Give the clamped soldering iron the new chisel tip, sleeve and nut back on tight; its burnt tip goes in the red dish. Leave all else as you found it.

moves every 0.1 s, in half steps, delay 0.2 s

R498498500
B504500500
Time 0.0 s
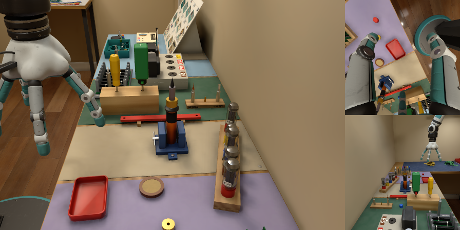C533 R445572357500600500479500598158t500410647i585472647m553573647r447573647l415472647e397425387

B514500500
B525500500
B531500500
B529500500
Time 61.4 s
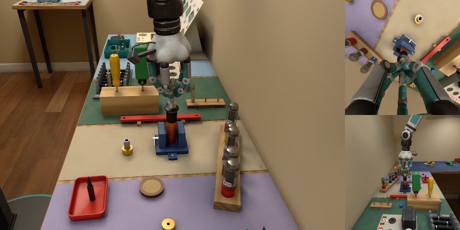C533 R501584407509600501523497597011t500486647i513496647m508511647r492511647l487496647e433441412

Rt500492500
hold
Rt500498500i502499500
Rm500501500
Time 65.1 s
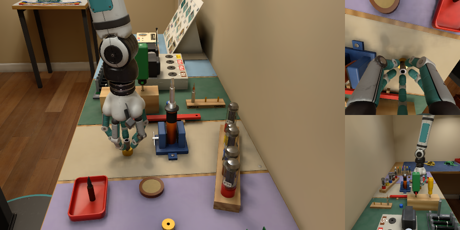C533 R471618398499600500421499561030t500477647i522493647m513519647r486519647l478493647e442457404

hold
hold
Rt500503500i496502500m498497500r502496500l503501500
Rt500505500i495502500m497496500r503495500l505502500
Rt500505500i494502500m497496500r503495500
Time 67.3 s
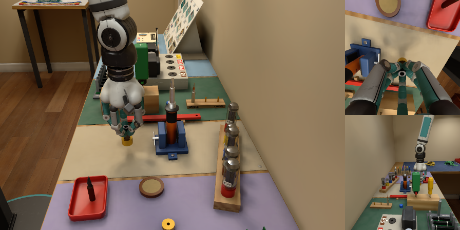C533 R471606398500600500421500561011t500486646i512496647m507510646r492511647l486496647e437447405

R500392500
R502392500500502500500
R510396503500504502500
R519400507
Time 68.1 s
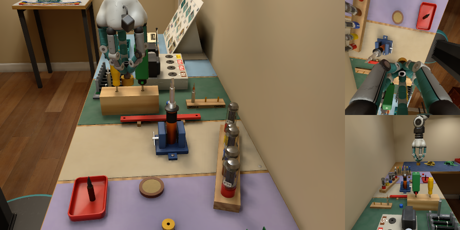C533 R476562400500600500423501564011t500486646i512496647m507510646r492511647l486496647e412421411

R588498524500502500500
R580508521500502500500
R556514516500502500500
R529518508
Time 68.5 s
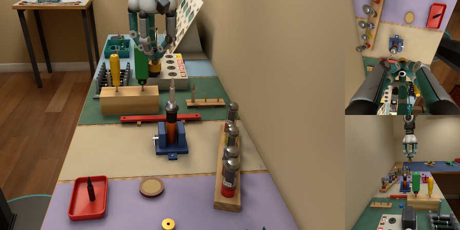C533 R493557405500600500425500566011t500486646i512496647m507510646r492511647l486495647e418426413

R510514501
hold
R498500498
hold
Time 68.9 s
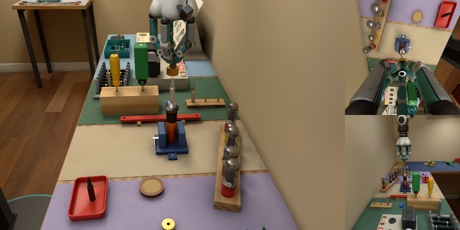C533 R501561407499600500425500566011t500486646i512496647m507510646r492511647l486495647e425431414

hold
Rt500510495r509485489l516505490
R496502499
R494510499
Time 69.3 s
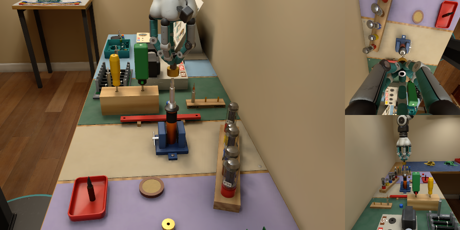C533 R501561407500600500425500566011t500486646i512496647m507510646r492511647l486495647e425431413

R494518499
R496526497
R498532498
R498538498
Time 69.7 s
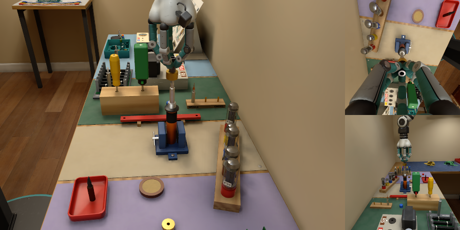C533 R501565407500600500425500566010t500486646i512496647m507510646r492510647l486495647e426432413

R498542500r510487490
R498544500
R498544500
R498542500
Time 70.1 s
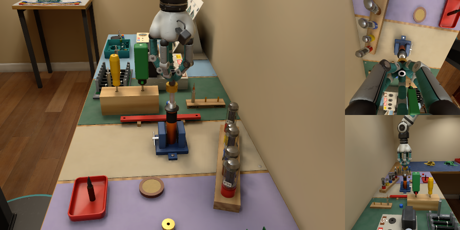C533 R501573407500600500425500566010t500486646i512496647m507510646r492510647l486496647e430437413

R498536500
R498526500
R498514500
hold
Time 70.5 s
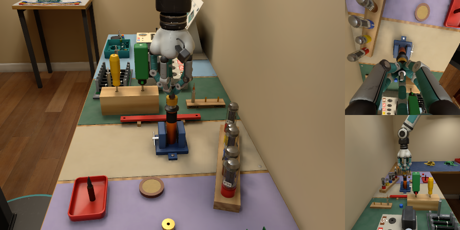C533 R501582407500600500425500566010t500486646i512496647m507510646r492510647l486496647e434442413

hold
R498502498t500505497i491502495m496495496r505493495l508502495
Rt500501500i499500500m499500500r500499500l501500500
Rt500499500i501500500m500501500r500501500l499500500
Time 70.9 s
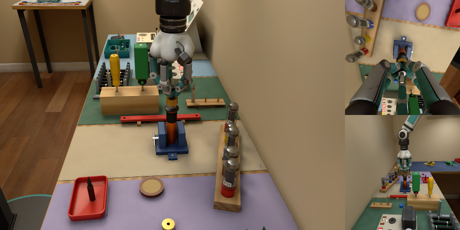C533 R501583407500600500425500566010t500486646i512496647m507510646r492510647l486496646e435443413

Rt500499500m501500500
Rt500499499i501500499m501500499r500500499l499500499
Rt500499500m501501500r499500500
Rt500495500i505498500m503504500r497504500l496498500
Rt500491500i511496499m505508500r494508499l491497500
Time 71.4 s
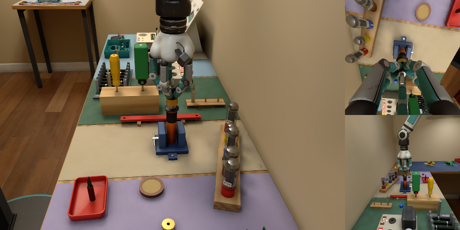C533 R501584407500600500425500566015t500484646i514495647m509512646r491512647l484495646e435443412

Rt500490500i511496500m506508500r494509499l491497500
Rt500494500i507498500r496506500l494498500
R498498500
hold
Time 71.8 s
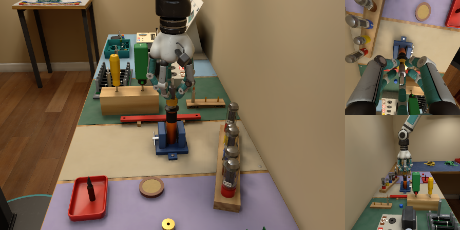C533 R501584407500600500425500566032t500475646i523492646m514519646r486519646l477493646e435443412

R498504500500486500500
R498516500500462500500
R498526500500446500500
R498528500500444500500
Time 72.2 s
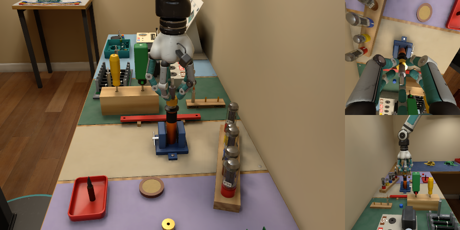C533 R501584407500600500420500561036t500474646i524492647m515521646r485521647l475492646e435444412

R498520500500456500500
R498508500
hold
R496498499500500498500
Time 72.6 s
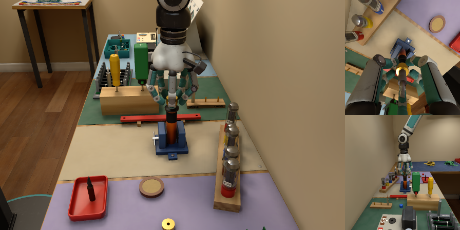C533 R501590407500600500404500529036t500474646i524492647m515521646r485521647l475492646e437447412

hold
R498498498
Rt500503500i497501500m498498500r502497500l503501500
Rt500505500i495502500m497496500r503496500l504501500
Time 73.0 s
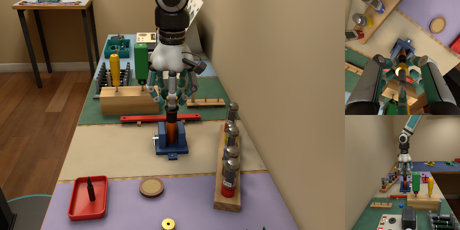C533 R501590407500600500404500529036t500474646i524492647m515521646r485521647l475492646e437447412

Rr503496500l504501500
Rt500505500i495502500m497496500r503496500l504501500
Rt500501500i496501500m497496500r503496500l504501500
Rt500501499i498500499m499499499r502498499l501500499
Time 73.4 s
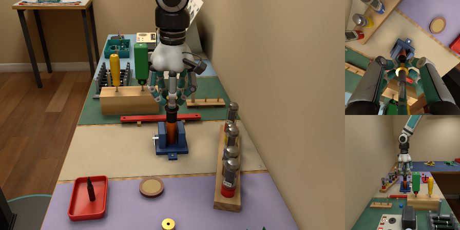C533 R501590407500600500404500529028t500478647i520494647m513517647r487517647l479493646e437447412

Rt500507496i490503494m494492495r506492494l509503495
Rt500513493i483506489m490486490r511485489l517506490
Rt500517491i478507486m487483487r513482486l521507487
Rt500516492i479507487
R498498500500508500500t500515492
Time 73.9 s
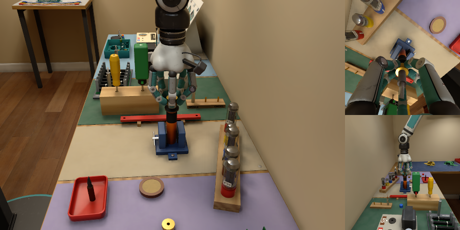C533 R501590407500600500404500529023t500479646i518494646m511515646r488516646l480494646e437447412

R498500500500524500500i480506488m489483488
R498500500500542500500l520505489
R498500500500560500500
R500500500500580500500
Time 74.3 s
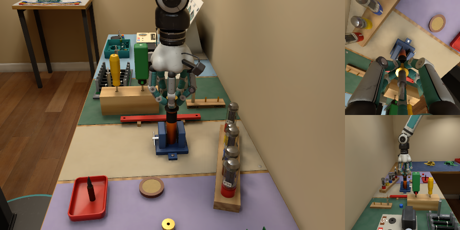C533 R501590407500600500407500536022t500480646i518494646m511515645r489516646l481495645e438447412

R500500498502596500500i480508488m487485489r511482488l521503489
R500500498502606500500
R500500498500610500500
R500500498500610500500
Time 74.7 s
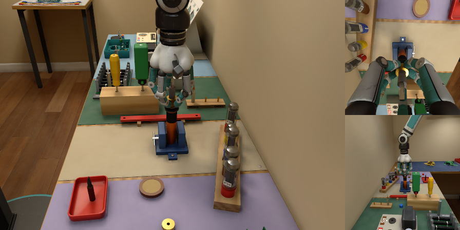C533 R501590407500600500440500580022t500480646i518494646m512514645r490516646l481495646e438447412

R498500498500610500500
R498500498500610500500
R498500498500610500500m488484488r510481488l520503488
R498500498500610500500
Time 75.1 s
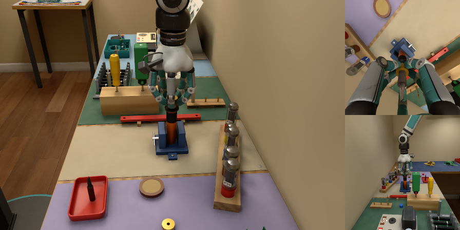C533 R501590407500600500516500599022t500480646i518494646m511515646r489516646l481494646e438448412

R498500498500610500500
R498500498500610500500
R498500498500610500500
R496500497500610500500i479505487r512483488l520506488
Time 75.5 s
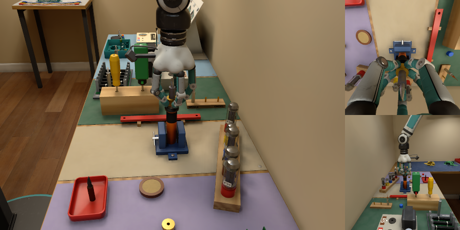C533 R501590407500600500582500557022t500480646i519495646m510515646r488515646l481493646e438448412

R496500497500610498500
R496500497500610498500
R496500497500610500500m490483488
R496500497502610500500
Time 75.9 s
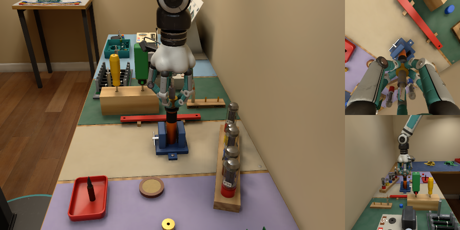C533 R501590407500600500598500480022t500480646i519495646m510516646r488515646l481493646e438448412

R496500499500610500500
R496500499500610500500
R498500500500610500500i479504487r512483488
R498500500500610500500
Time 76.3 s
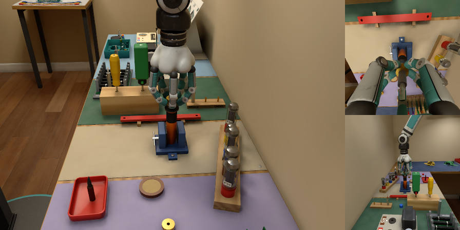C533 R501590407500600500554500416022t500480646i519495646m511515646r488515646l481494646e438448412

R498500500500610500500
R498500500500610500500
R498500500500610500500
R498500500498610500500i480507488r510482488l521503488
